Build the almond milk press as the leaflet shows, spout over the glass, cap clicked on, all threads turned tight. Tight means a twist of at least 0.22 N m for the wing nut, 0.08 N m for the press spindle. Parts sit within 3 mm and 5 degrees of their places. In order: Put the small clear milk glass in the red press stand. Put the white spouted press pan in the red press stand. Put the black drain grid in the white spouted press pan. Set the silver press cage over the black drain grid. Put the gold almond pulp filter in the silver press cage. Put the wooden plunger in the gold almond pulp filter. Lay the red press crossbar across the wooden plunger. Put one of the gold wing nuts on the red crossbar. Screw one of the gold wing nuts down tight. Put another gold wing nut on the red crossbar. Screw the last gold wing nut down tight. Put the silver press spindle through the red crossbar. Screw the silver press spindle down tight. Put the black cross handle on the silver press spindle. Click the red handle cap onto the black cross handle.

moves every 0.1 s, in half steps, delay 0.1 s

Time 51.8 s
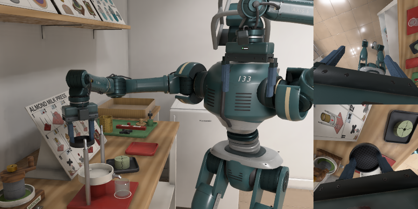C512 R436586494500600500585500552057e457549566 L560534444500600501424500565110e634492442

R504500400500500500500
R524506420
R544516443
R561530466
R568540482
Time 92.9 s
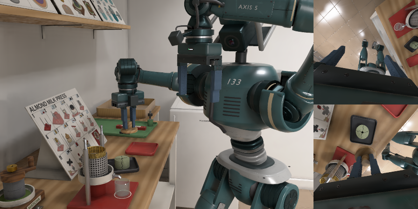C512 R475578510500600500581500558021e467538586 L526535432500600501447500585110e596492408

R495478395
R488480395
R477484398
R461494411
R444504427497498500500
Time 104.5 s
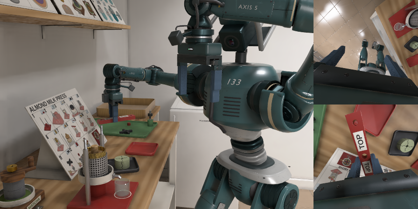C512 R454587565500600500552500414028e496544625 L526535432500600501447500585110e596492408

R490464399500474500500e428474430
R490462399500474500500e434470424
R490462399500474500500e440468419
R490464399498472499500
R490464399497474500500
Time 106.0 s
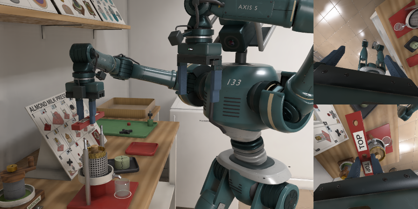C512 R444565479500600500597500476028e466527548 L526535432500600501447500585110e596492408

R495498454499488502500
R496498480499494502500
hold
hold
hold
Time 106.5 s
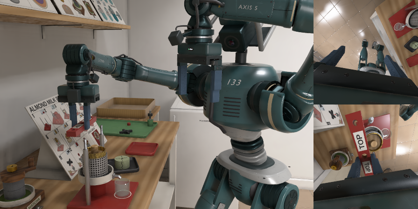C512 R443565467500600500599500486028e470527536 L526535432500600501447500585110e596492408

R514500499503500500500
R531504498
R539506497500498500500
R537506497500498500500
R523508498
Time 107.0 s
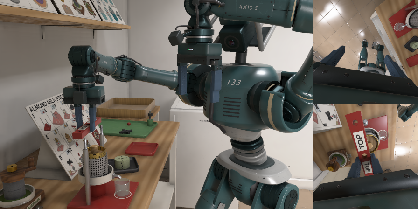C512 R448567467500600500599500486028e469528537 L526535432500600501447500585110e596492408

R507510498
R500512500e499502504
R499512502e499500504
R499510502e498502506
R499506502498500499490
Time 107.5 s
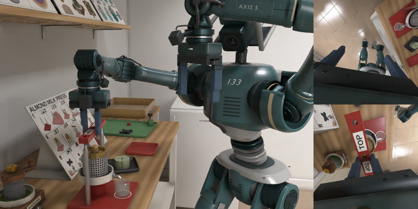C512 R451569467500600501599501487028e469528537 L526535432500600501447500585110e596492408

hold
hold
hold
hold
R499512502
R499522502
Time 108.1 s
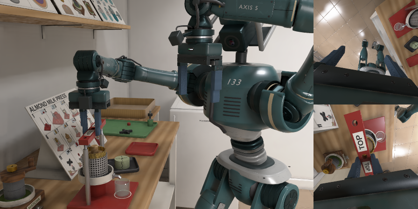C512 R451570466500600501599500487028e469528537 L526535432500600501447500585110e596492408

R500528503
R499534504
R499540504
R497544503
hold
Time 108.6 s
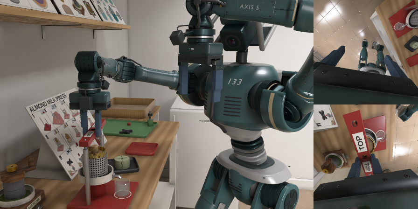C512 R451570466499600499599501487028e468529538 L527534432500600501447499585110e596492408

R497544503
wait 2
R499530502
R499518502
R500508500
R500500500503500500500
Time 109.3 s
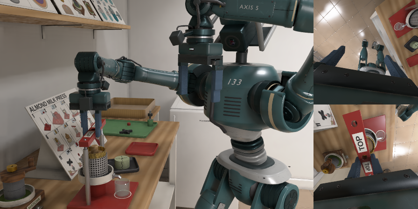C512 R451571466500600499599500487028e468529538 L526535432500600501447500585110e596492408

R500498500502502501500
R503498500502504501500
hold
hold
hold
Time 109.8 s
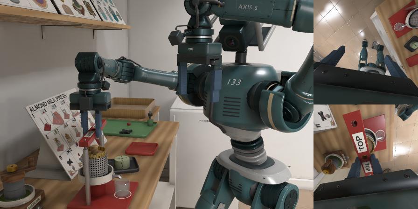C512 R451571466499600499599501485028e468529539 L526534432500600501447500585110e596492408

R500498500498500499500
R500500500494500500500
R500500500493500502500
R500498500493500502500
hold
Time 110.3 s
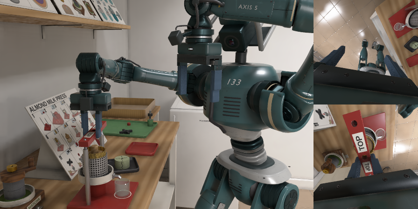C512 R451571466499600495599501485028e467529541 L526534432500600501447500585110e596492408

R502498501
hold
hold
R500500500494500500500
R500504500492500501500
R500506503492500501500
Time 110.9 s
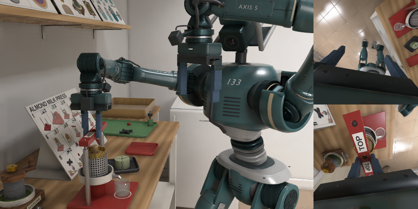C512 R451572466498600492599501485028e467530543 L526535432500600501447500585110e596492408

R500508500492500501500
R500508500494500500500
R500506500
R500504500
R500504500
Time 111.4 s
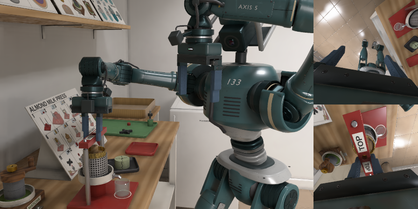C512 R451574466498599486599500485028e465532547 L526534432500600501447500585110e596492408

R502502501
hold
hold
hold
R500500500
R500502500
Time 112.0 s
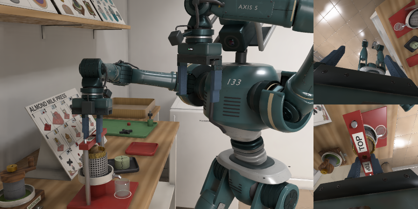C512 R451575466498599486599500485028e465533547 L526535432500600501447500585110e596492408

hold
hold
hold
R500496500500500500500
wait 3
R500502500497500500514
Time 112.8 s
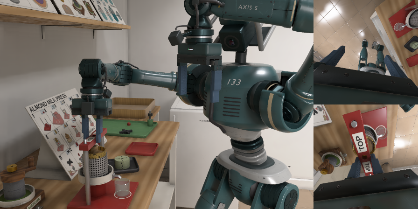C512 R451576466498599487599500485028e465533546 L526535432500600501447500585110e596492408

R502500501
R502488501
R500470503
R501454511
R499448526500496500476
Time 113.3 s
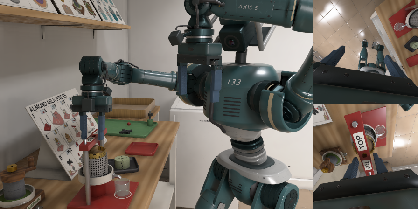C512 R451573467498599486599500485042e465532547 L526535432500600501447500585110e596492408

R498460554503488500500
R498480578506478500500
R497500595506476500500
R496514602506478500500
R496522605506478500500
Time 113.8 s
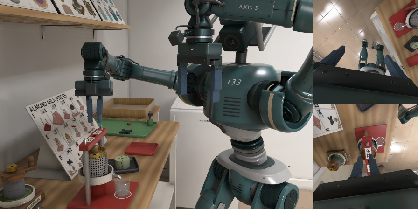C512 R451564483499599488600501498018e464529561 L526535432500600501447500585110e596492408

R496524605506478500500
R496524605506476500500
R496524605506476500500
R496526605507476501500
R496526605506476502500e534514585
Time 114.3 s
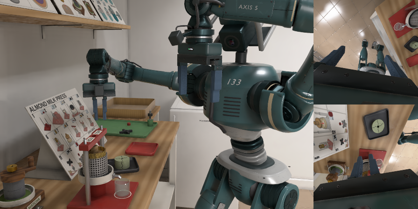C512 R450571512501600493598500520018e467535586 L526535432500600501447499585110e596492408

R496524605506476502500e540512582
R496522605506478502500
R495524604504478501500
R495524604506476502500
R495526607509476502500
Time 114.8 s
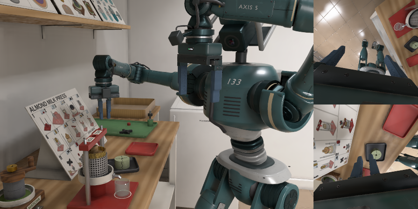C512 R449577542500600498591501542018e479540609 L526535432500600501447499585110e596492408

R495524607510478504500
R493524605510478506500
R493524605509476508500
R495524604509478508500
R492524604511478509500
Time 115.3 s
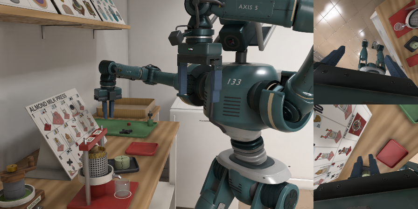C512 R448584571495600505579500561018e496544626 L526535432500600501447499585110e596492408

R489524604511480509500e563514534 Le499500502
R486524604511480509500
R482524603511478509500
R476526601509478511500
R466528597506476511500
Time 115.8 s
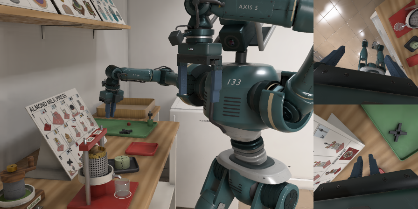C512 R445591601485598513565500576018e514546635 L526534432500600501447500585110e596492408

R457530595506476511500e524508505
R447530586509480511500
R435530576508486512500
R418532561506494511500
R407532546505498512500
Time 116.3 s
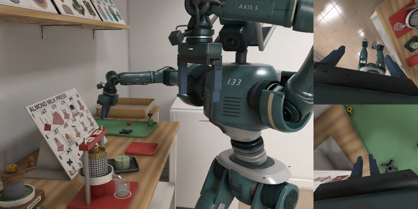C512 R432600626473595515549500587018e519547636 L526534432500600501447500585110e596492408

R400532535507500514500
R399530529506500511500
R401528526503500508500
R407528522
R430522516
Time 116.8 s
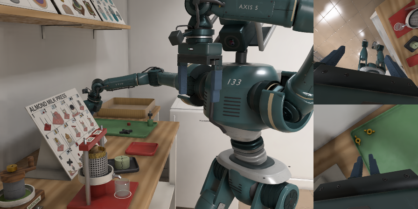C512 R406608637465592519548500588018e499546627 L526534432500600501447500585110e596492408

R454512508
R477504502
R493502496
hold
hold
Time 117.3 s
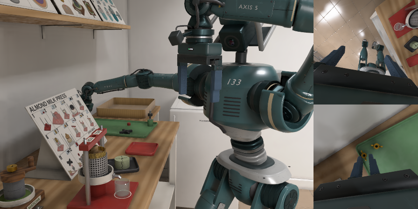C512 R395612640464591520548500588018e487547618 L526534432500600501447500585110e596492408

hold
hold
R500510500500500500496
R499522502
R497528500
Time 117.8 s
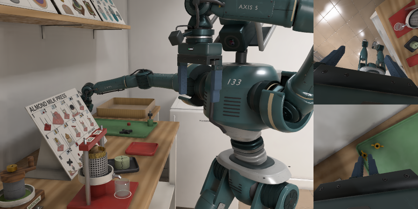C512 R395613640464591520548500588014e487547618 L526534432500600501447500585110e596492408

R500526500
hold
R500504500
R498500499
R498500499500500500486
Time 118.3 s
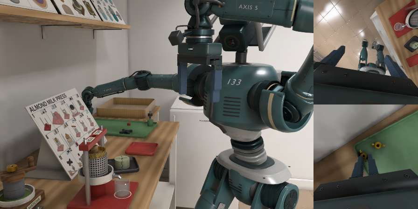C512 R395617640464591520548500588014e486549617 L526534432500600501447500585110e596492408

hold
hold
hold
hold
hold
